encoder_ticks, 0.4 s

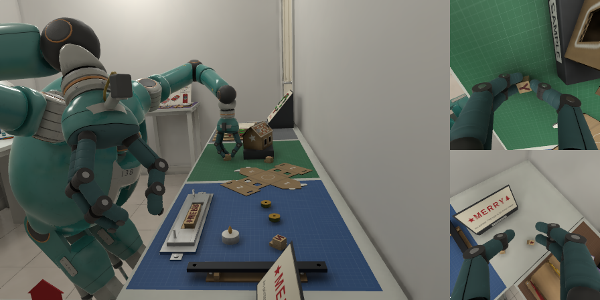R joints 94 120 -62 110 -100 69 -43, 497 -564 227, 49 -37 -79, -45 -88 13, 33, tips 0 -26 145, 12 25 147, -12 25 147. L joints 93 104 -76 133 -86 73 43, 363 336 26, -3 0 -100, 99 -16 -3, 13, tips 0 16 144, 12 -12 145, -12 -17 146. Torso joints 385. Base. Camera 691 -855 379, -27 93 -26, 96 26 -6
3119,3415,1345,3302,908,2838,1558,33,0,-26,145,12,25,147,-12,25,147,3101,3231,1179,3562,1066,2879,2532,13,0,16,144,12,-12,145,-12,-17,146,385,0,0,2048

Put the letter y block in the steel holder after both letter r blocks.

3119,3415,1345,3301,909,2838,1558,34,0,-26,145,12,25,146,-12,25,146,3158,3244,1241,3593,1125,2945,2567,0,0,11,142,12,-10,145,-12,-10,144,385,0,0,2048
